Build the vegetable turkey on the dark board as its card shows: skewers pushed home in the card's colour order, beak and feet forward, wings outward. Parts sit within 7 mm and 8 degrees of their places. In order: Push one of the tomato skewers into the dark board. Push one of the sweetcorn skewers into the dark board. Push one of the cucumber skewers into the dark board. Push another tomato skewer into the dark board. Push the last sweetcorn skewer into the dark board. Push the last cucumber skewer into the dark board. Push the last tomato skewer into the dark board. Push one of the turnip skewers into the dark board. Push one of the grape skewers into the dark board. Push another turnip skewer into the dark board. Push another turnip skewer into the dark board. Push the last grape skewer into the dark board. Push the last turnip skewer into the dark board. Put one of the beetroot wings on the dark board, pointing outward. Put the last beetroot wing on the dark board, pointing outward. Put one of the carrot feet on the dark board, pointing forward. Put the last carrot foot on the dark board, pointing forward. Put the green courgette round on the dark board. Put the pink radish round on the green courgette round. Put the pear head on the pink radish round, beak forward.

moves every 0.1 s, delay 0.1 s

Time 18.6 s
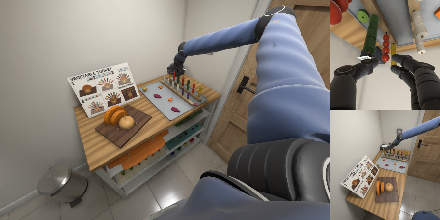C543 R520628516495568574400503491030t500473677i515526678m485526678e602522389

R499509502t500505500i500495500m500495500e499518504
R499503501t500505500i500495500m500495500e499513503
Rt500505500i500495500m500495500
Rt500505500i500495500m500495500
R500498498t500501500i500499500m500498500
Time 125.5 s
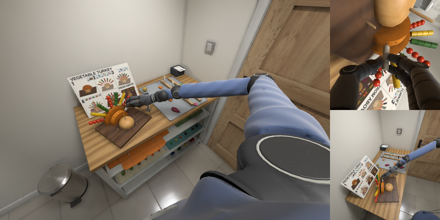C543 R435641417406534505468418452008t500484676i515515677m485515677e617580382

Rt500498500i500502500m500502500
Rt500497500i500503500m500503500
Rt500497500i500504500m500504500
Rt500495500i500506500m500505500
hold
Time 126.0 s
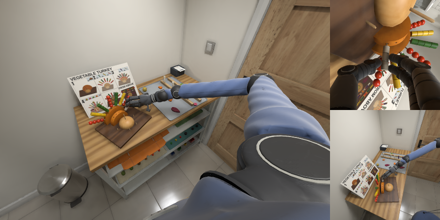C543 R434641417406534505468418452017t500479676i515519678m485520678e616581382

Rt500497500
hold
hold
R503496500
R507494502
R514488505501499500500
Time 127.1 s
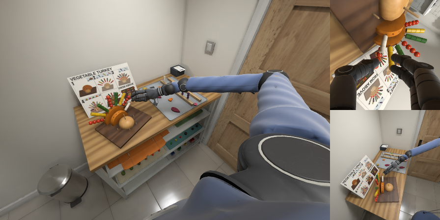C543 R448630422406534502470423444027t500475676i515524678m485524678e627573377

R538470511511489499500e520480487
R541478512512489499500e519480487
R545487513512489499500
R548494514511489498500
R549497514511489498500
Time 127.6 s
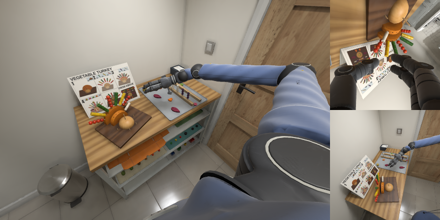C543 R471617429407537492482438424027t500475676i515524678m485524678e639562369

R549499514512489499500
R549499514512489499500
R549499514511489498500
R549498514511489498500
R549498514511489498500
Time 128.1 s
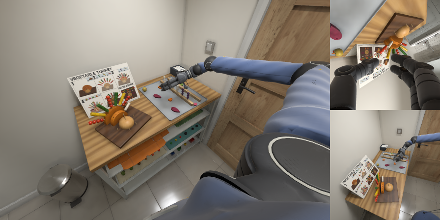C543 R498616437411541483497456410027t500475676i515524678m485524678e646558362

R549498513511489498500
R549499514512489498500e496490503
R548502513512489498500
R547506513512489498500
R544514512511489498500
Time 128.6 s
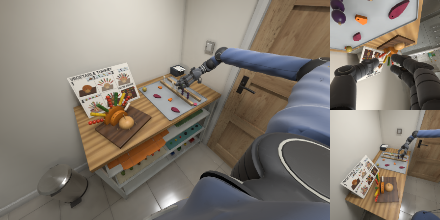C543 R526617445416548476515478404027t500475676i515524678m485524678e647554360

R541521511511489498500
R535524509511490497500
R530524507510491497500
R520519504507493498500
R511513502504496498500
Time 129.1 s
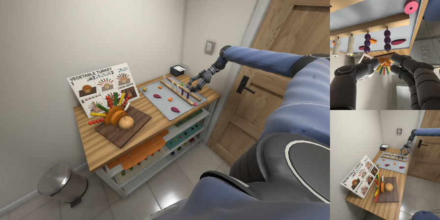C543 R548628451421555472532497405027t500475676i515524678m485524678e642552365

R505506500
hold
R499499498500499500500
hold
hold
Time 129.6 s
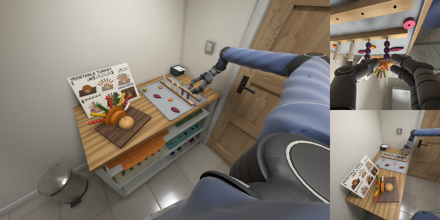C543 R551632452423557471535500406027t500475676i515524678m485524678e640552367

R498500498
R496503497
R494507496501500500500
R493510495
R492511494501500500500
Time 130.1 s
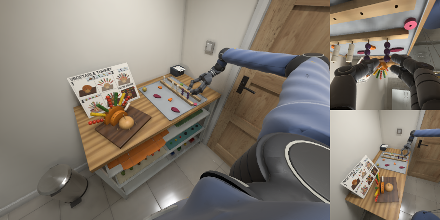C543 R550635452423557471536500407027t500475676i515524678m485524678e640553367

R492510495t500504500i500497500m500497500
R495508496501500501500i500496500m500496500
R496504497t500504500i500496500m500496500
R498501497t500504500i500496500m500496500
Rt500504500i500496500m500496500
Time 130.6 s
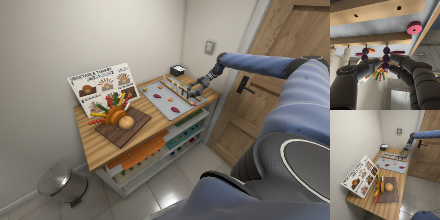C543 R546640450423557471536502407020t500478676i515520678m485521678e640555367

Rt500504500i500496500m500496500
Rt500499500i500496500m500501500
Rt500499500i500496500m500501500
Rt500501500i500501500m500499500
Rt500509497i500496498m500493498
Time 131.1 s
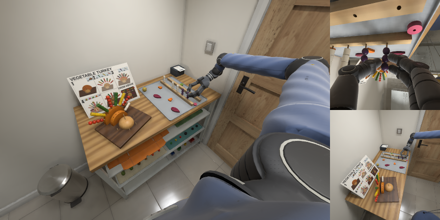C543 R546641450423557471536502407015t500480677i515515678m485519678e641555367

Rt500514495i500492497m500489497
R499497498t500514494i500491496m500488495
R499496498i500491497m500487496
R500493499t500513495m500487495
R500489499
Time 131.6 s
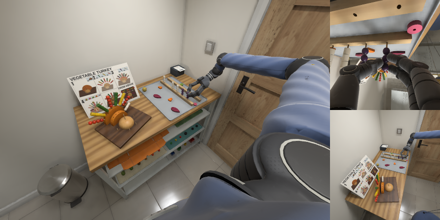C543 R546640450423557471536502407009t500484676i515513677m485518678e641555366

R499480498t500514494i500490496m500486495
R499472498
R499468497
R495468496499501500500t500515494i500489496e499491499
R485473494498503500500m500485494
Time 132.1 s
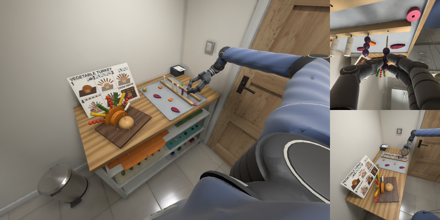C543 R547629450423557472535502407009t500484676i515513677m485518678e643552365

R475481491496505500500t500515493i500489495
R464491487494508500500t500516493m500484494
R455496485493511501500t500517492i500487494m500483493
R451497483493512502500
R450498482493513502500
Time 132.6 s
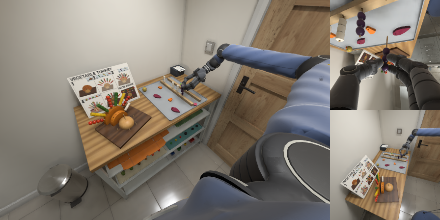C543 R531621445420555476524493403008t500484676i515513677m485518678e647553361

R450499483492513501500
R450498483492513501500
R450499483493513502500e499503502
R450499482493513502500
R450498482492513501500
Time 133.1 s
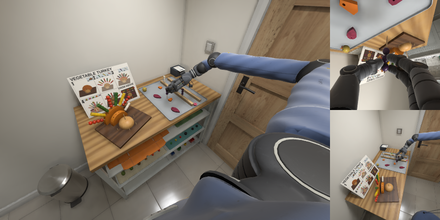C543 R503621437415552488501479402008t500485676i515513677m485518678e647555360

R450499482492512501500
R450500483493512501500
R450499483493513501500
R450499482492513501500e481506517
R449498482492512501500e478505519
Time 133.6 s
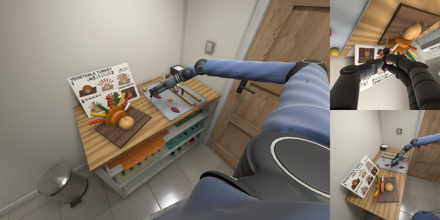C543 R475621428413550500480464409008t500485676i515513677m485518678e641559367

R449499483493512501500e474508521
R449500482493513501500e471509522
R450500482493512501500e470508522
R453501483493511501500e467508522
R461503484495509500500
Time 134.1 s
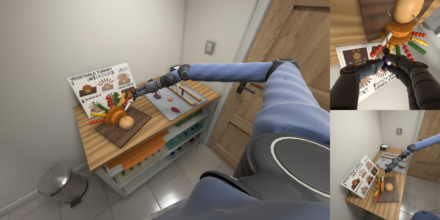C543 R447621420414549512461451422008t500485676i515513677m485518678e625562379

R471507485497507500500
R483507489498504501500
R492506492
R498503496500500500500
hold
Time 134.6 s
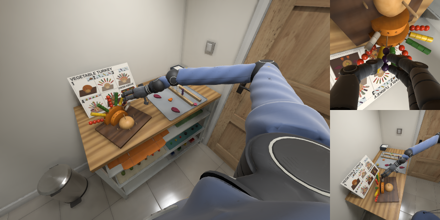C543 R434625414415550518454446430008t500485676i515513677m485518678e615566386

hold
R499499498
R499500496501501501500
R499500494503502502500
R499501494503503502500
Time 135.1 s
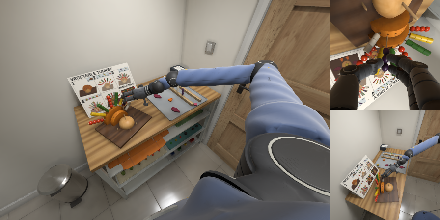C543 R434625413415549519453446430008t500485676i515513677m485518678e614567386

R499502496503502502500
R497502497502501502500
R496502498
R496503498
R496503497
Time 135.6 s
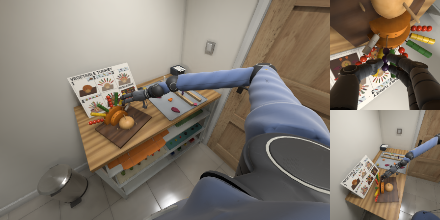C543 R432627412414546523453447429008t500485676i515513677m485518678e614569385

R498502496
R499502496
R499502496
R498502496
R498502496
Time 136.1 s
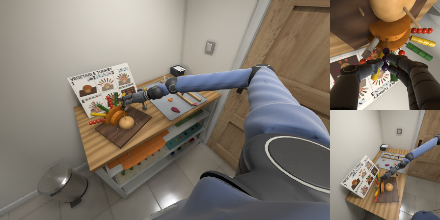C543 R431629411414546523453447429008t500485676i515513677m485518678e613571386

R498503496
R499503496t500516493m500482492
R499503496
R498503496
R498503496
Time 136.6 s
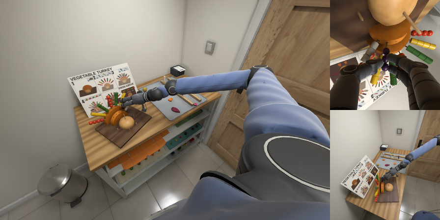C543 R431632410414546523453447429008t500485676i515513677m485517678e613572386

R498503496
R498502496
R500498499
hold
hold
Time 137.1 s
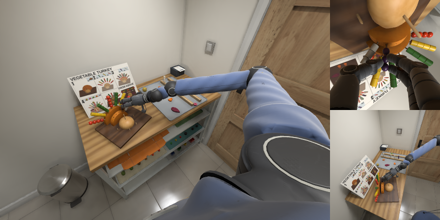C543 R430633409414546523453447429008t500484676i515513677m485517678e612573386

hold
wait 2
Rt500513495i500489495m500486494
Rt500505498i500496498m500494498
Rt500499500i500501500m500501500
Rt500498500i500502500m500502500
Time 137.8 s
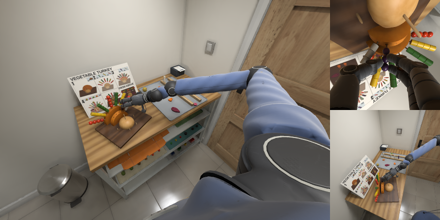C543 R430633409414546523453447429009t500484676i515513677m485518678e612573386

Rt500497500i500504500m500503500
Rt500496499i500505500m500504499
Rt500494500i500508501m500505500
Ri500507501m500503500
Rt500496501
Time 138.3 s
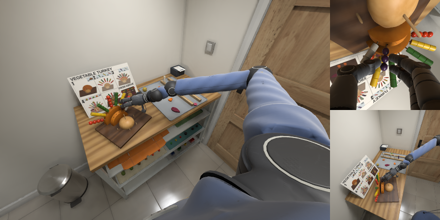C543 R430633409414546523453447429020t500478676i515519677m485523678e612573386

hold
hold
R502496499i500501500
R506492500
R512487504501499499500
R517485509
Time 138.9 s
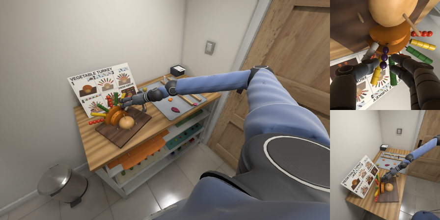C543 R432631409414546523453447429026t500475677i515524678m485524678e614572385

R522488519502498499500t500501500i500499500m500499500
R525491529504496498500
R527494536505495497500e518490490
R527496540506495497500e514490492
R528498541506496497500e512490493
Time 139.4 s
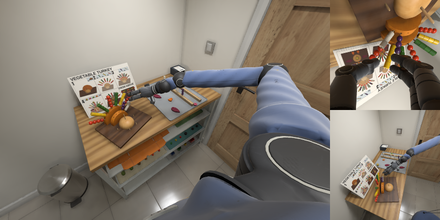C543 R444626422414547521456453424025t500476677i515523678m485523678e623567380

R528499541506495497500
R528499542506495497500
R528498542506495497500
R528498541506495497500
R527498541506496497500
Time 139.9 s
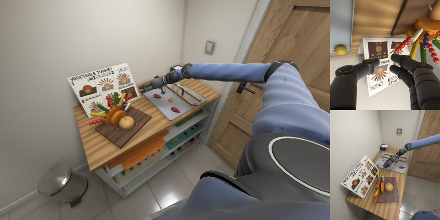C543 R460626446415549518461464415025t500476677i515523678m485523678e628563377

R527498540506496497500e497494503
R527497541506495497500
R528498541506495496500
R528499541507496496500
R528498541507496497500
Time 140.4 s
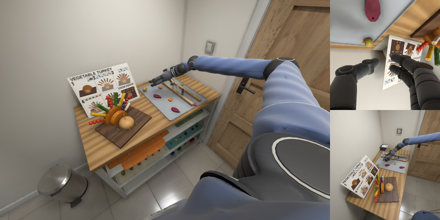C543 R476626470416552515469476408025t500476677i515523678m485523678e626560379

R528497541506495497500e485494510
R528498541506495497500
R526499541506496497500
R527502540506496496500
R526503540507496496500
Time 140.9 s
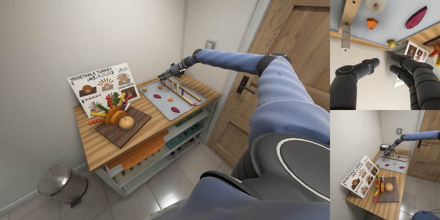C543 R492626494417554513477489403025t500476677i515523678m485523678e619558384

R524505536506496497500
R520506530505497497500
R513505521504498497500
R506503512
R502501504
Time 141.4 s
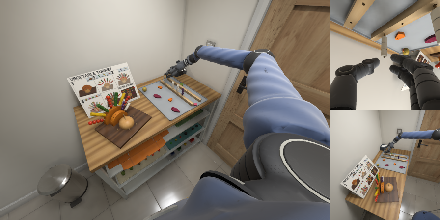C543 R504630512419557512485499401025t500476677i515523678m485523678e606556390

hold
hold
hold
R497501499501500500500
R494505499
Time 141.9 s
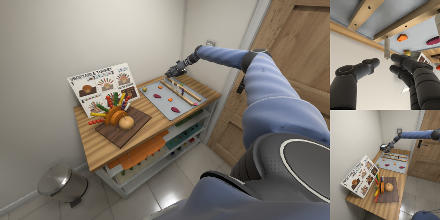C543 R505631514419558513484500401025t500476677i515523678m485523678e604556391

R492509498502500499500
R490511498
R490511498502501500500
R491511499t500504500i500496500m500496500
R494507499t500505500i500495500
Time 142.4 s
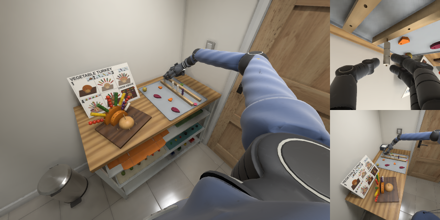C543 R500637514420558514484503401025t500476677i515523678m485523678e603559392

R496503499t500505500i500495500m500496500
R498500498t500505500i500495500m500496500
R499499498t500505500i500495500m500496500
Rt500501500i500499500m500495500
Rt500504498i500497499m500498499
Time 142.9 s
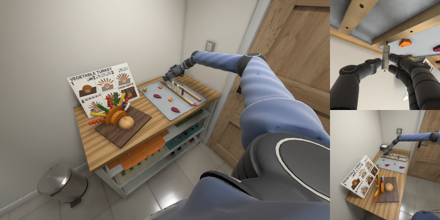C543 R499640514420558515484503401012t500482677i515517678m485518678e602561392

Rt500512495i500491496m500493497
Rt500519491i500486494m500488494
Rt500520491i500484494m500486494
hold
R500496498m500486495
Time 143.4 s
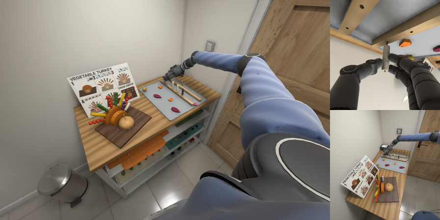C543 R499640514420558515484503401009t500484676i515516678m485516677e601561392

R499495498t500518492
R499492498
R499488498
R499480498e497489502
R499472498e498486503
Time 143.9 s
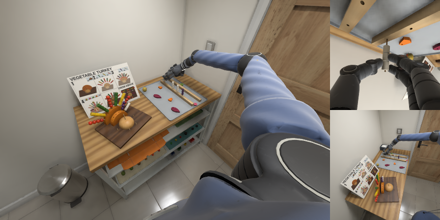C543 R499637514420558515484503401009t500484676i515516678m485516677e602560392

R500465496e500488500
R500466492
R500469483499501500500
R500474473499502500500
R501478461498503500500
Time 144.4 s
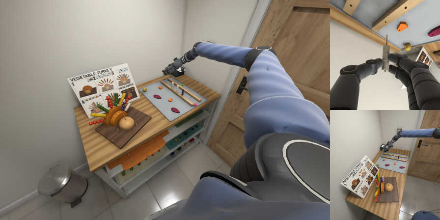C543 R499622510420558516483502402009t500484676i515516678m485516678e609552389

R501482452497504501500
R496485450498504501500
R489490450498503501500
R481494452497503501500
R475497453497504502500
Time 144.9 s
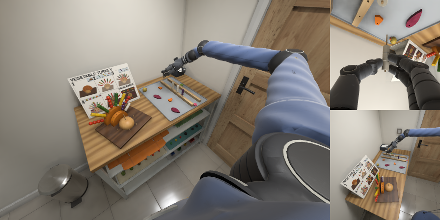C543 R497614486421558520475500403009t500484676i515515678m485516678e629552377

R471499454497504501500
R471498454498504501500e508500495
R471498453498503501500e505499496
R471498453497503502500e503502496
R471499454497504501500e500502500
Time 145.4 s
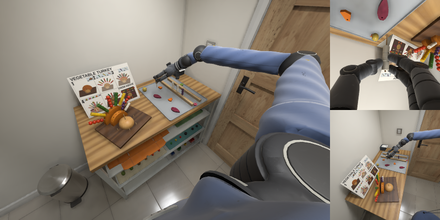C543 R482612461422558525466495406009t500484676i515515678m485516678e635552372

R471499455498504501500e498503502
R471498454498504501500e497501503
R471499454497504501500
R470498453497503501500
R470499454498503501500
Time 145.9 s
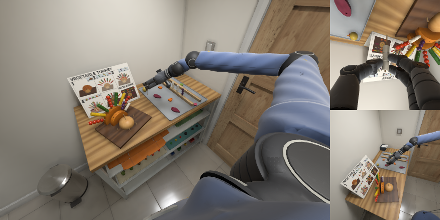C543 R466613436423557529458489410009t500484676i515515678m485516678e633552374

R470498455498504501500
R469498456498504501500e480499514
R465499462498504501500e471498520
R459499468498504500500
R456501474498504500500
